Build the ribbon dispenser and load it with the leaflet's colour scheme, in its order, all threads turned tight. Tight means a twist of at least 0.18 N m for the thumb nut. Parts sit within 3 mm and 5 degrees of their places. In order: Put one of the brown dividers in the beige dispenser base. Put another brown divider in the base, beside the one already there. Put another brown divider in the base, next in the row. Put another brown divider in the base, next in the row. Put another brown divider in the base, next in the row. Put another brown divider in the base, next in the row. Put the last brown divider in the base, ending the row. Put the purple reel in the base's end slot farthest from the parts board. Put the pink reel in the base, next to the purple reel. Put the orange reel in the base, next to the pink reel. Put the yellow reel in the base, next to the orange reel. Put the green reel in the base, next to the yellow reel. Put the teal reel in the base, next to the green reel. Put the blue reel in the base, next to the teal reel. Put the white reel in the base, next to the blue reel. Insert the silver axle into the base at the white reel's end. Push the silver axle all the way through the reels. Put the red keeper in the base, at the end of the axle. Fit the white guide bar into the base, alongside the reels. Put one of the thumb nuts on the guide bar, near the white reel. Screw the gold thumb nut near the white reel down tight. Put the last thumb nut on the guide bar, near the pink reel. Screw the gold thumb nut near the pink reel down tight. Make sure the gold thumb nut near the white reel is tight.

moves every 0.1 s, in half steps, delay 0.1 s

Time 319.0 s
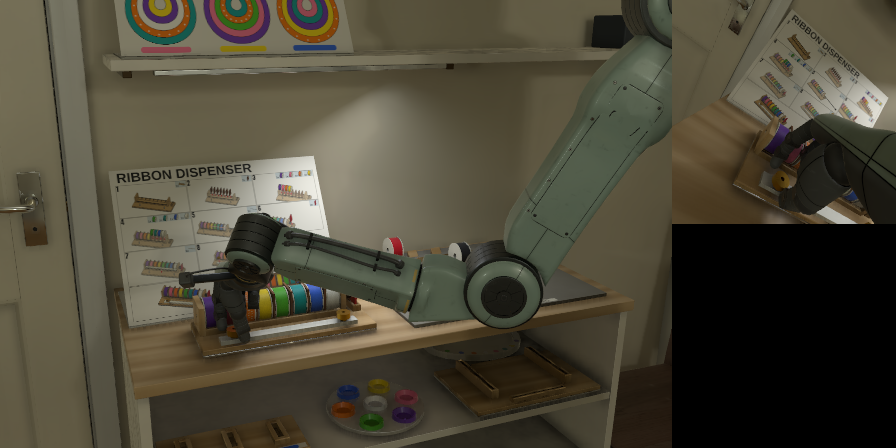C517 R456628520495598520476480595006t502538649i538574650m508553584r487550576e556588468

Rt509511499i493489497
Rt510507499i495494498
Rt510506499
Rt511506499i496495497
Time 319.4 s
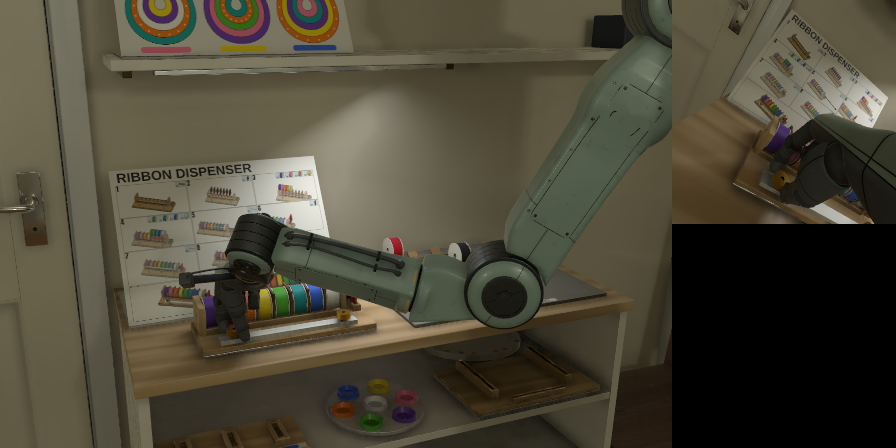C517 R457628520495598520476480595000t504543649i534568650m508553584r487550576e556588468

Rt512506498i495495497
R500500500t514507498i494495497
Rt514507498i493494497
Rt515508498i494493497
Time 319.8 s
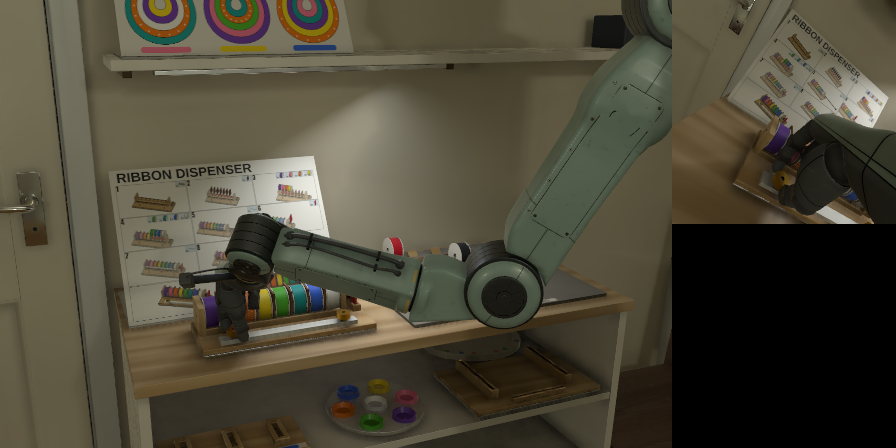C517 R457628520495598520475480595003t507540648i530571650m508553584r487550576e556588468

Ri495492497
Rt513510497i496491497
Rt509509498i498492498
Rt508502499i499499499
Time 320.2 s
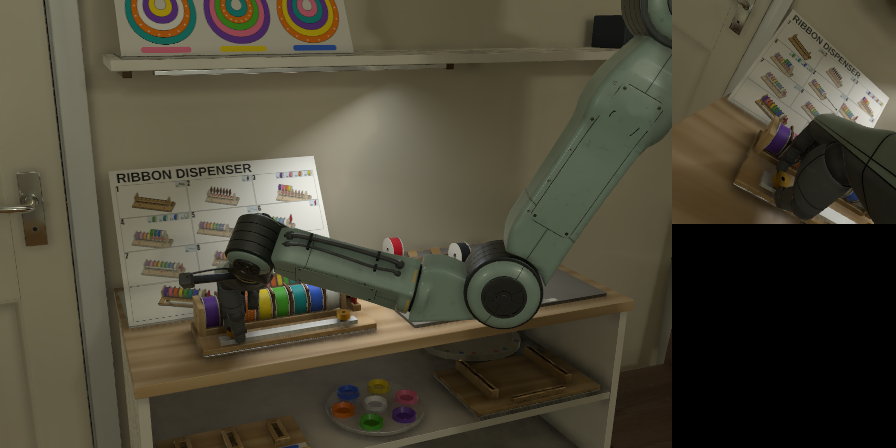C517 R456628520495598520475480595008t512537648i523574650m508553584r487550576e556588468

Rt507496501i500505500
Rt506495501i500505500
Rt503497500i499504500
hold
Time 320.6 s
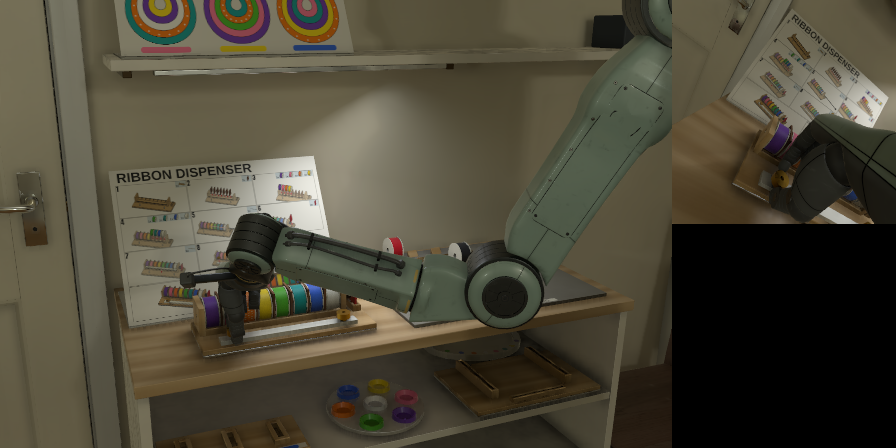C517 R457628520495598520476480595014t519533648i521579650m508553584r487550576e556588468

hold
hold
Rm500500502
Rt500500501m500499505r500499504
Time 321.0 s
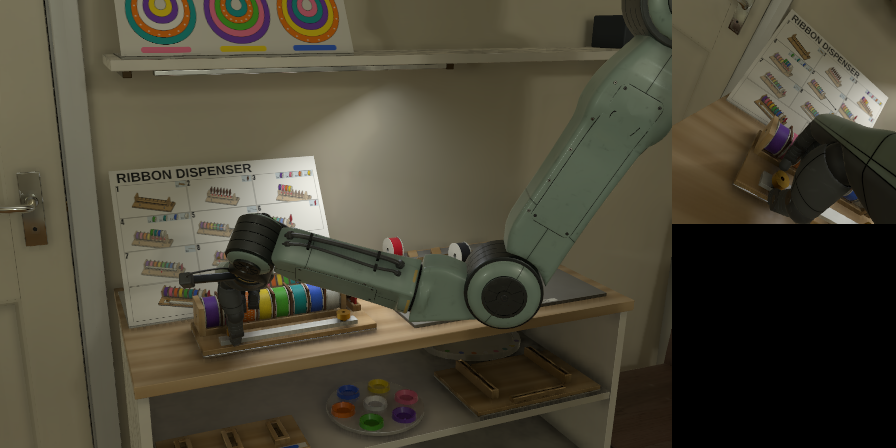C517 R457628520495598520476480595016t519531648i521580650m508553584r487550576e556588468

hold
Rm500500503r500499503
hold
R500496500
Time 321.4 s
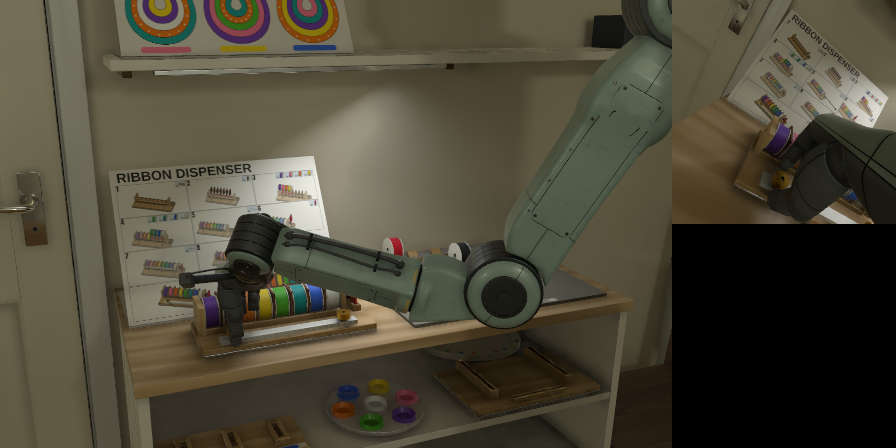C517 R457628520495598520476480595016t519531649i521581650m508552589r487548580e556588468

R501486497
R502472495
R503458490
R503450490
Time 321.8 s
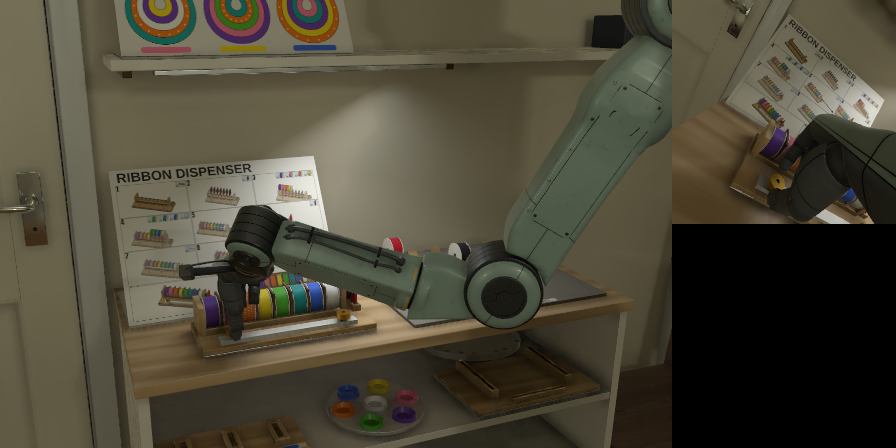C517 R457622519495598520476479595016t519531649i521581650m508553589r487548580e555588467

R502458493
R502474495
hold
R499498498
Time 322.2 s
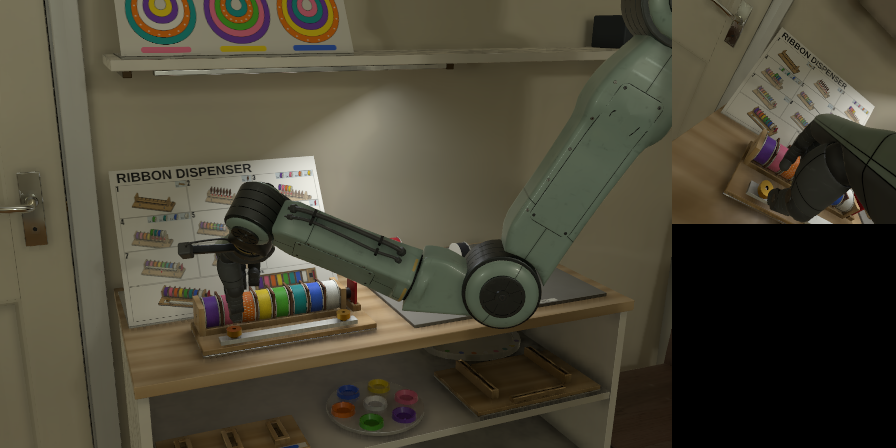C517 R457616518495598520476479595016t519531649i521581650m508553589r487548580e555588467

hold
R500500500
Ri499501501
Rt500494501i500508502m499501504
Rt500482502i502518503m498507529
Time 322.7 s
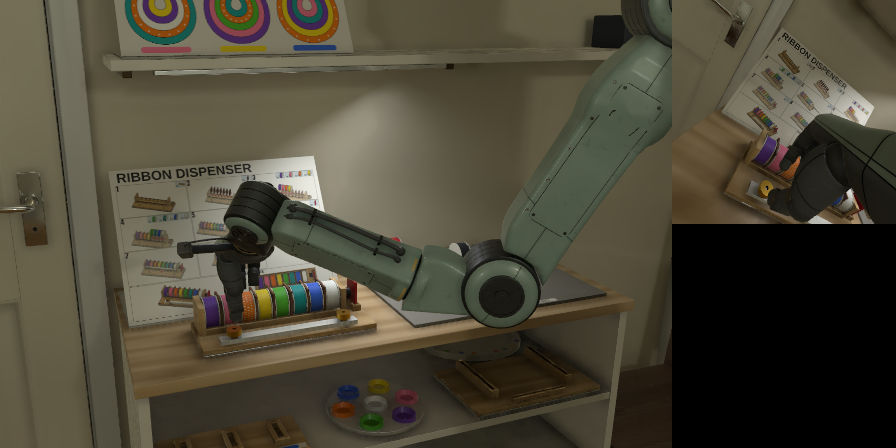C517 R457616518495598520476480595019t519530649i520584651m508553590r487548580e554588467

Rt500467501i506531501m498535553
Rt501466498i507527499m498558550
Ri507523496m501560527
Rt500487497i505513497m504539507
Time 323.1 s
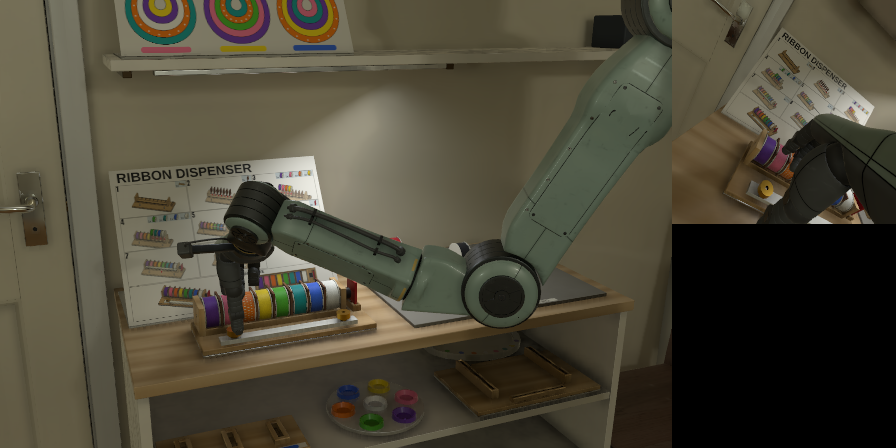C517 R457616518495598520476480595092t520496650i527616652m505598648r487548580e554588467

Ri503507498m502518500
hold
Rt500501500i500499500m500499500
R500500500502494499500t500504501i500495500m500495500
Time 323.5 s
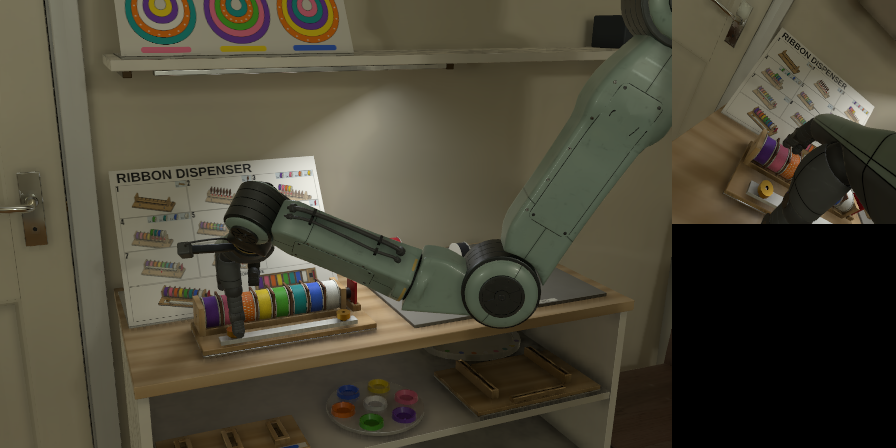C517 R457616518495598520476480595115t519487647i531625649m508625650r487548580e554588467

R501500502501488497500t500507501i500492500m500491500
R501500502500480496500t500509501i500491500m500490500
R499498503500470496500t500510500i500491500m500490500
R501500504499466496500t500510500i500490500m500490500
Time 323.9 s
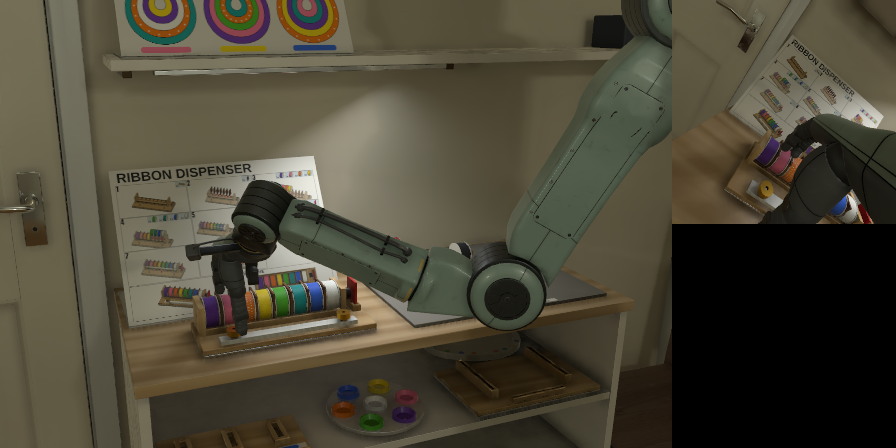C517 R457616518495598520464480591099t520496649i530614650m508614650r487548580e556589467

R501500504499464496500t500510500i500490500m500489500
R501500502500464496500t500511500i500490500m500489500
R501500502500464494500t500511500i500490500m500489500
R501502504500464494500t500510500i500489500m500490500
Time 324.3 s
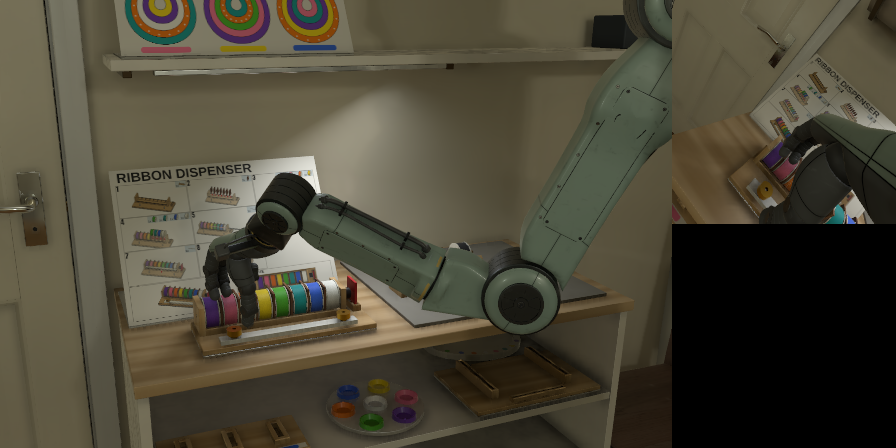C517 R457616518494598518439482577072t520510649i530601650m508600650r487548580e562591469

R499500503500464496500t500510500i500489500m500490500
R499500503500464496500t500510500i500489500m500489500
R501500502498464494500t500509500i500489500m500489500
R501500504498464494500t500510500i500495500m500495500
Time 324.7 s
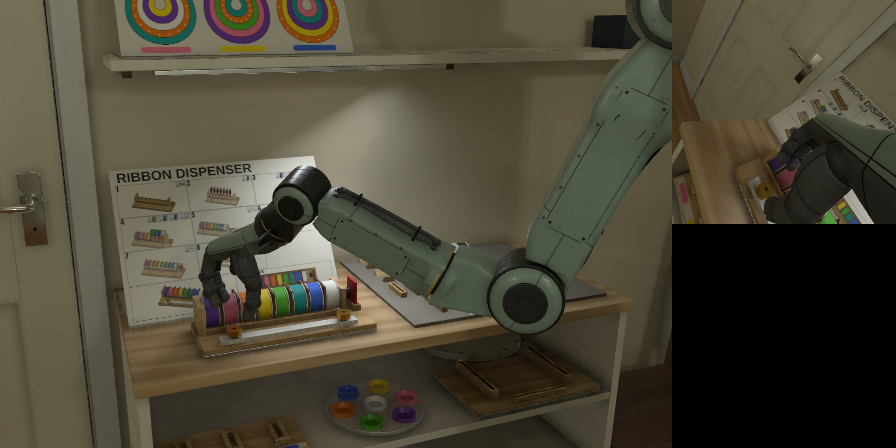C517 R457616519494599516417486554042t519524649i530585650m508585650r487548580e566592472

R500500504500464496500t500509500i500495500m500495500
R499500503500464496500t500501500i500498500
R501500502500464494500t500499500i501500500m500499500
R501500504498466494500t500502500i500499500m500499500
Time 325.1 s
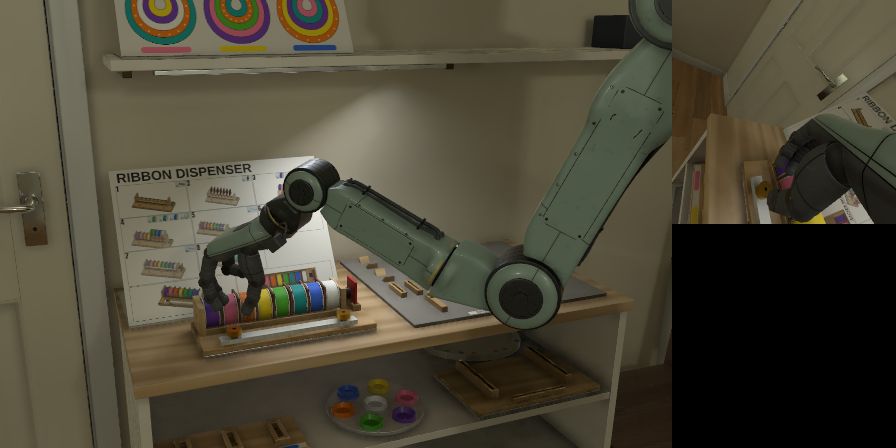C517 R457616520494599515406489532032t519530649i530581650m508580650r487548580e566592475

R499500503498466494500t500505499m500498499
R499500503500464494500t500501500i500499500m500499500
R500500504500464494500t500501500
R501502502500464494500
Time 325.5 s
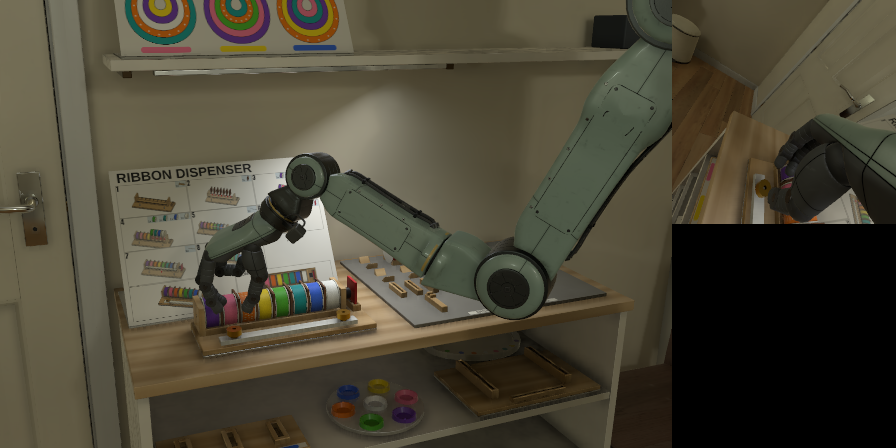C517 R457617520495599513400494505029t520532649i531580650m508579650r487548580e563590479

R501502502500464494500
R499504503498464494500
R499504503499464496500
R501506502500464496500
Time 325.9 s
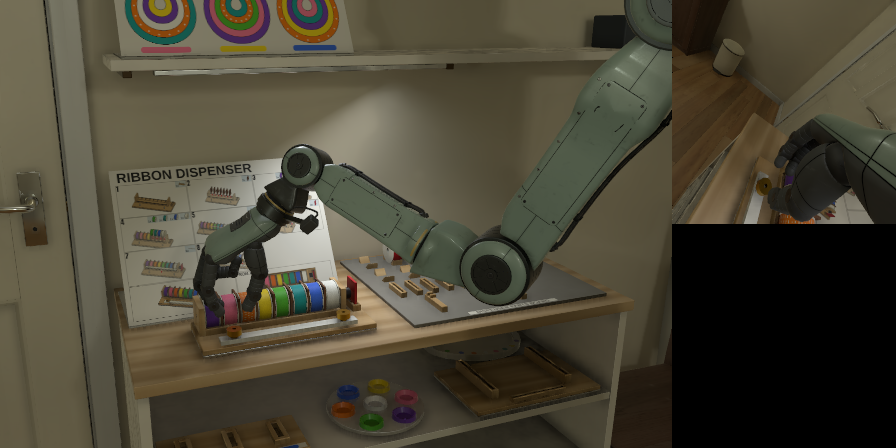C517 R457617520495599512403498477028t520533649i531580650m508580650r487548580e559587484

R501506502500466494500
R499508503500466494500
R500510500500464496500
R500510500500464496500
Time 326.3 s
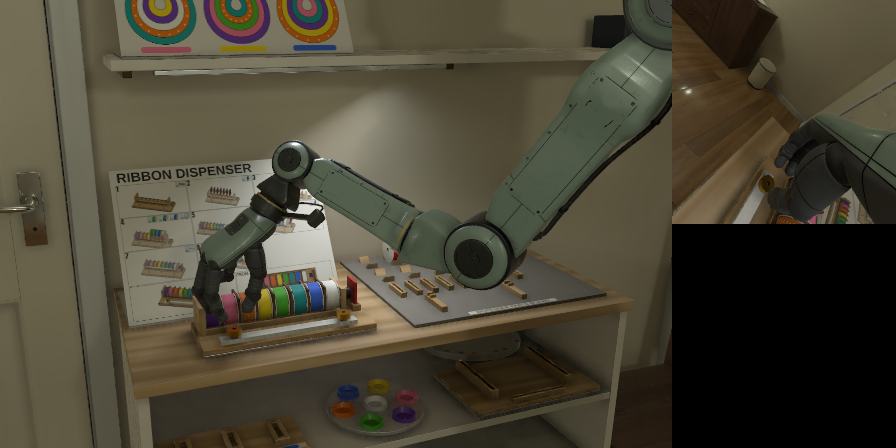C517 R457619521496599511415502448028t520533649i531580650m508580650r487548580e553582490

R501512502500464496500
R501510502500466496500
R500508500499470496500
R500506500499478498500
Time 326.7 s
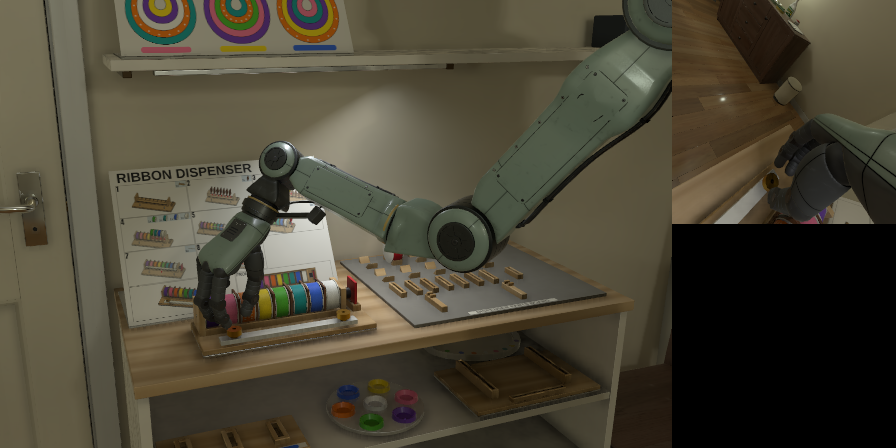C517 R457621521496599511429505429028t520533649i531580650m508580650r487548580e549578494

R500504500499486498500
hold
R500500500502498499500
hold
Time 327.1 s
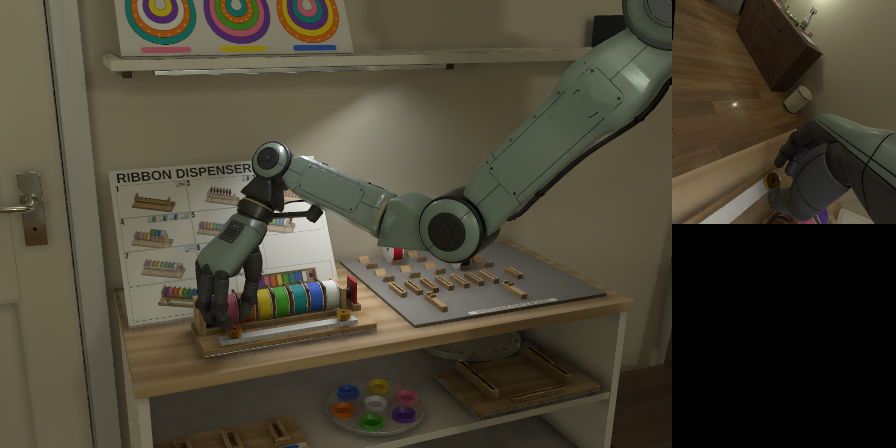C517 R457622521496599510436505423028t520533649i531580650m508580650r487548580e546575496

R499500498500500500500
R500502500
R500510500
R500518500
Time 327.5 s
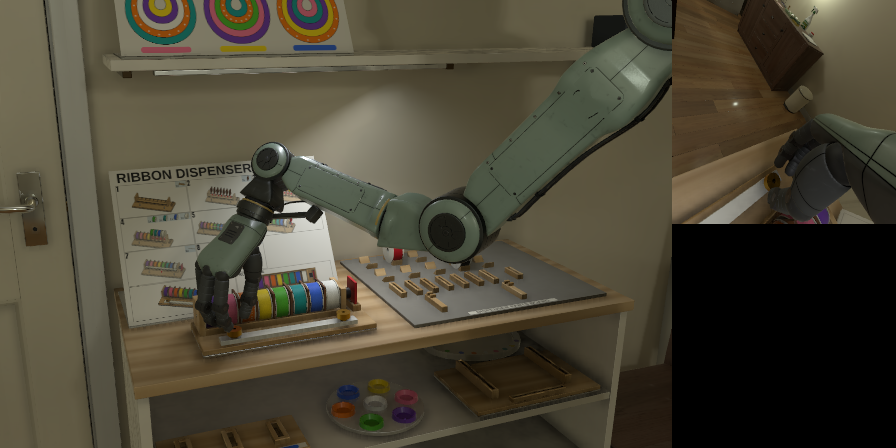C517 R457623521496599510437506423028t520533649i531580650m508580650r487548580e546575496

R500524500
R502522499
R502514499
hold
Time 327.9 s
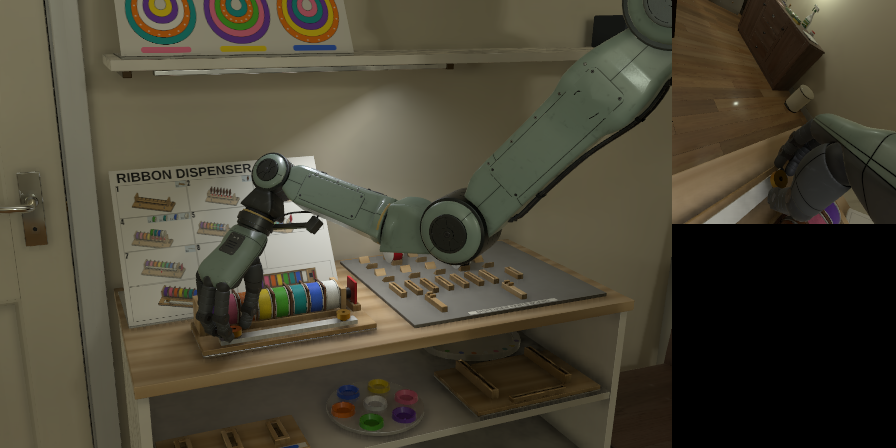C517 R457628521496599510436506423028t520533649i531580650m508580650r487548580e547576495

hold
Rt500501500i500499500m500499500
Rt500505500i500496500m500495500
Ri500495500
Rt500505500i500495500m500495500
Rt500499500i500495500m500495500
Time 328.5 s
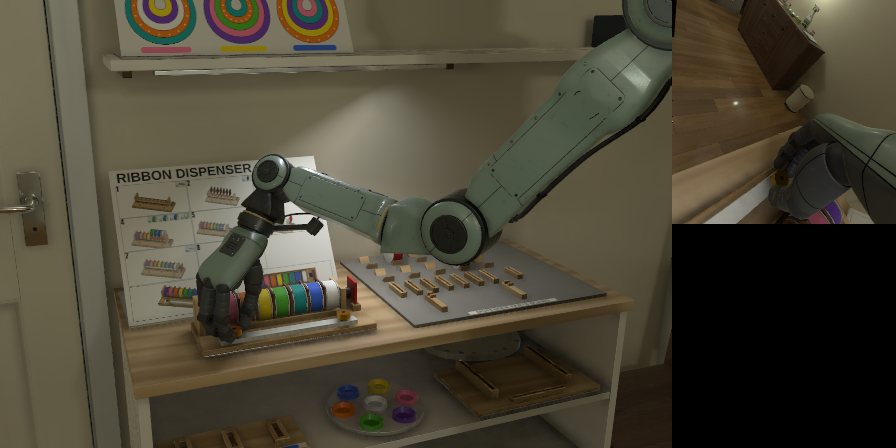C517 R457628521496599510436506423021t520536649i531576650m508576650r487548580e547576495

Rt500503499i500498499m500498499
Rt501516496i499494498m500494497r500500498
Rt503527491i498489496m500489495r500500496
R500500500t503530489i498487496m499487494
Rt503530489i497485495m499485494r500500496
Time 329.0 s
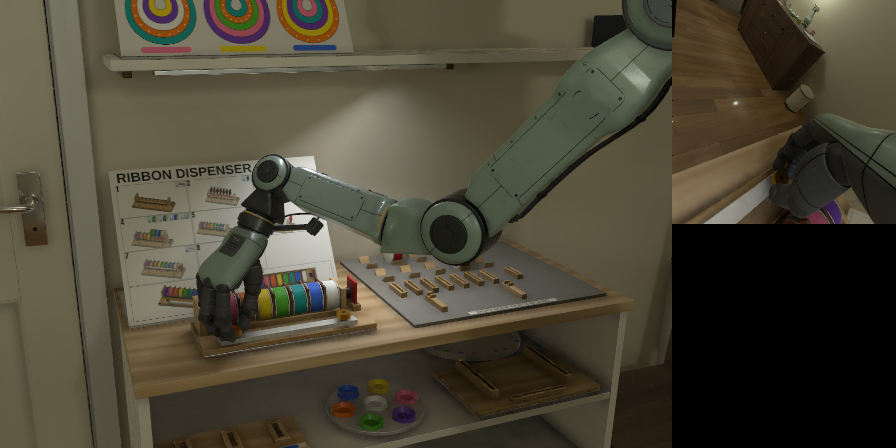C517 R457628521496599510436506423016t520539648i531574650m508574650r487548577e547576495

Rr500500497
Rm500486494r500500497
Rr500501497
R497500499
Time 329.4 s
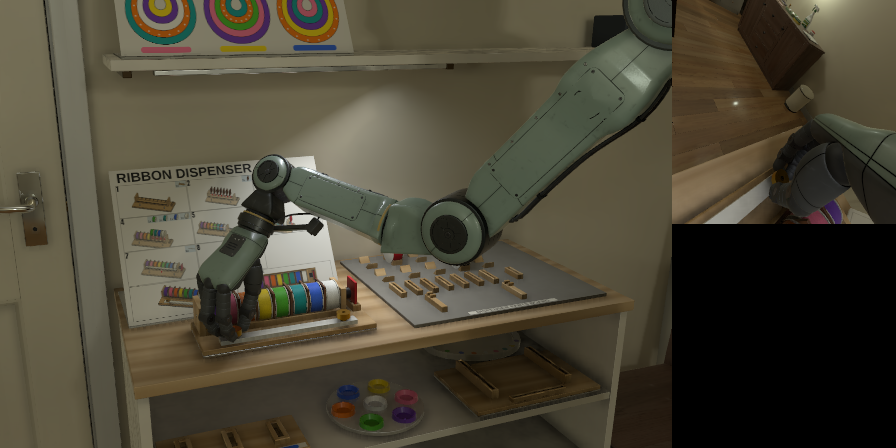C517 R457628521496599510436506423016t520539649i531573650m508573650r487549573e547576495

R497500499500506500500r500501497
R499498498498512501500
R499498498499520503500t502530488r500501497
R497500499500528504500
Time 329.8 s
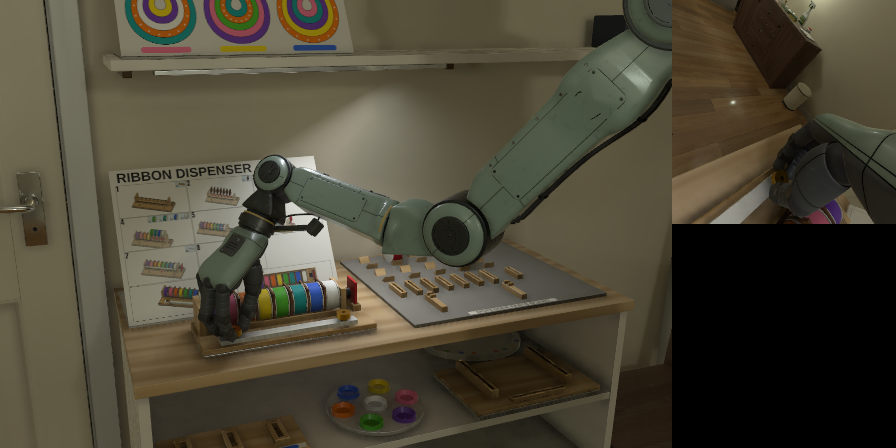C517 R457628521497599510432505427016t519538649i531573650m508573650r487550569e549578494

R499498498500534504500
R497498499500536504500t505530489i498487496r500501499
R498500501500536504500
R498498501500536504500t508530489i498489496m499485493
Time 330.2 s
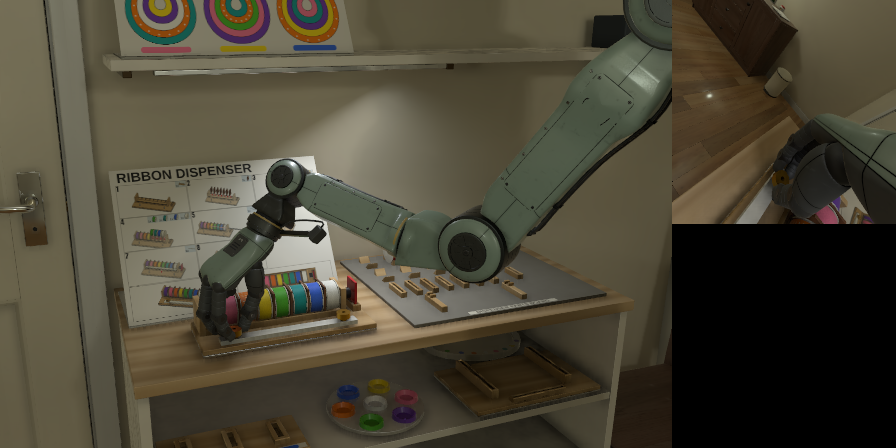C517 R457628520497599510416502447015t515538648i531571649m508574650r487551567e555583490

R499498503500536504500t510530489
R498500501500536504500
R499500498502536506500
R499498498505536507500t512530489i497488496m500487494
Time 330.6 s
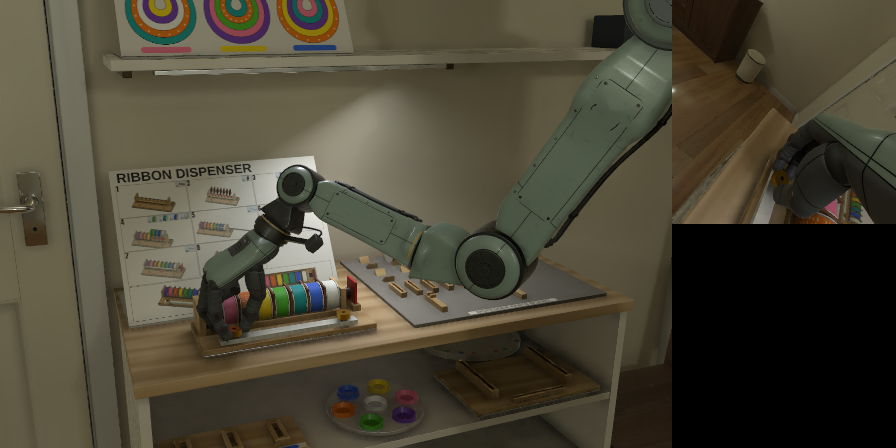C517 R457628521496599510405500468014t514539648i531572649m507573649r487551567e559586486

R500498500502534506500
R500498500502530506500t514530489
R501500497503522503500t515530489i497486495
R500500496503514501500
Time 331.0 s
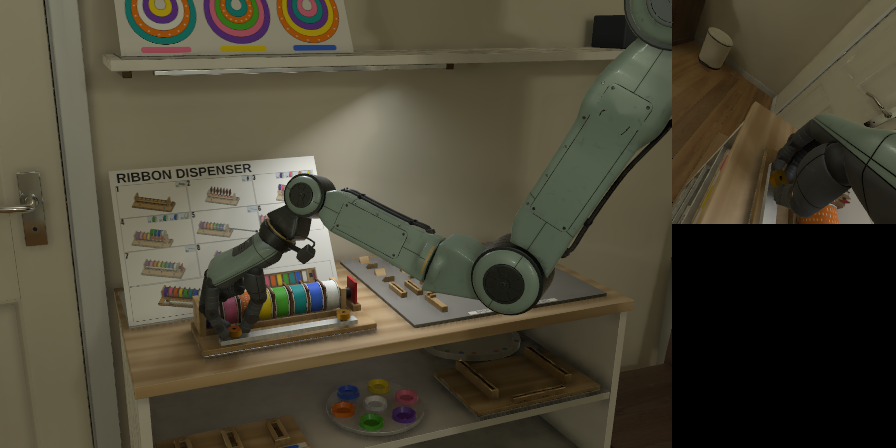C517 R457628521495599513400496492014t514539648i531573650m508572649r487551567e564590481

hold
R500500494500502500500t516530488i497484494
hold
hold
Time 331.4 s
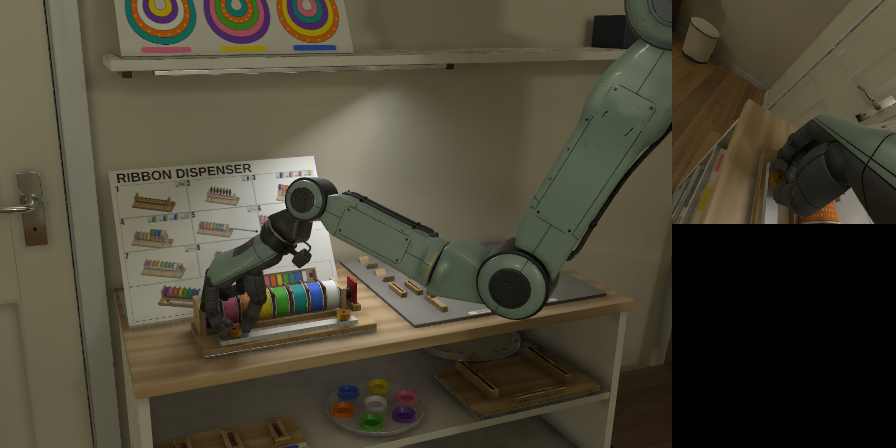C517 R457628521495599514400495499012t515540648i532574650m508569648r487551567e565590480

R499500498t516530488m499491496
hold
Rt516529488i495482493m499493497
hold
Rt512521493i497487496m500496499
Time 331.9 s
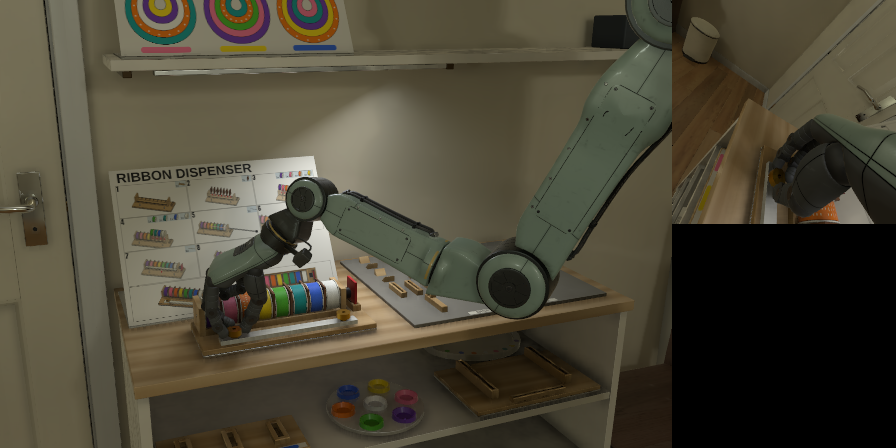C517 R457628522495599514400495498012t516540648i532575650m507567647r487551567e564590480

Rt503506499i500496499m500499500
Rt500499500i501500500m500501500
Ri500501500
Rm500501500
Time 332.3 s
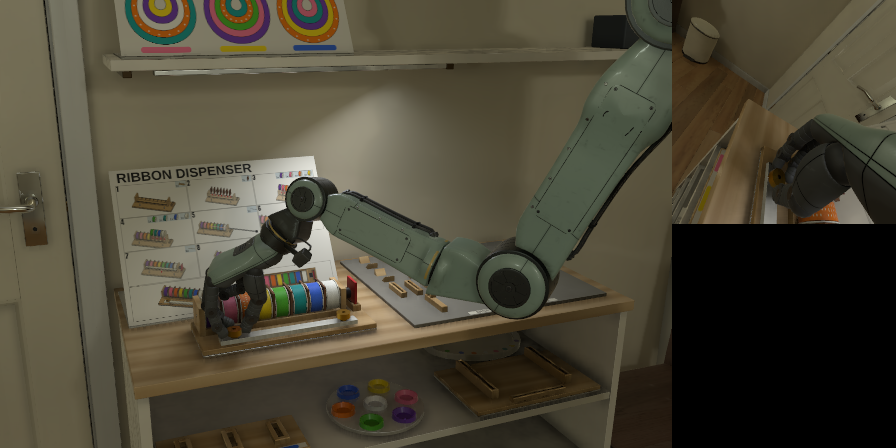C517 R457627521495599514400495498015t514538648i533575650m507568648r487551567e564590480

Rt501500500i500501500m500502500
Rt502498500i500504500m500504500
Rt503495500i500505500m501509501r500498504
R501500497t505495500i499503500m501511502r500497507
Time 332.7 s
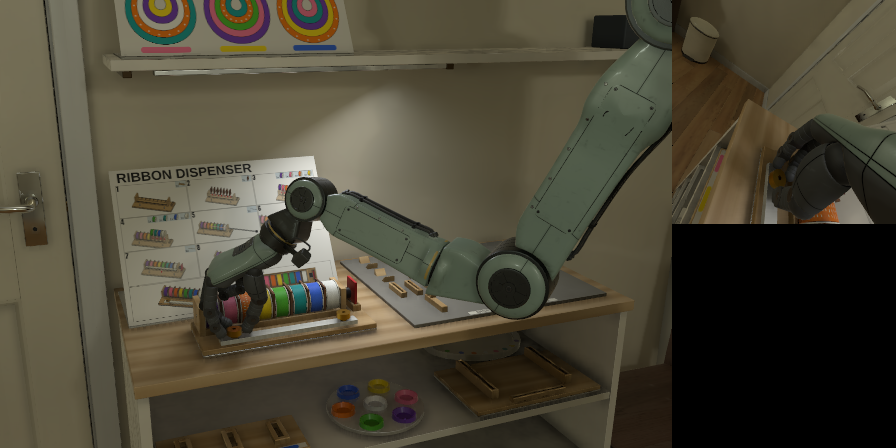C517 R457627521495599514400495499020t515535648i533578650m507572648r487551567e564590480

Rm501507501r500497508
R501500502t502500500r500499507
Ri499499499r500500505
hold
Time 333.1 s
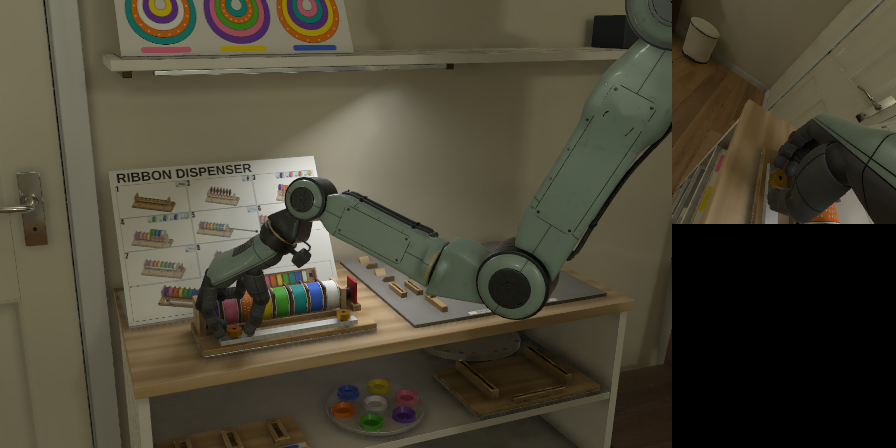C517 R457627521495599514400495499029t519532648i532580650m508580649r487548577e564590480

Rm500499501r500500502
hold
R501500497500498500500
R500500496500494500500
R500500496499488498500
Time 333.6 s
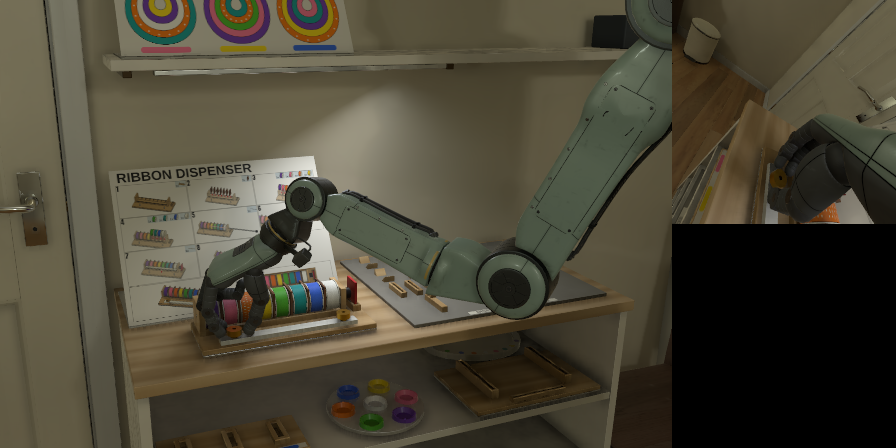C517 R457627521495599514400495497028t519533648i531579649m508579650r487548580e564590480

R499500498499478496500
R498500501498470494500
R499500503498466494500
R501500502498466494500
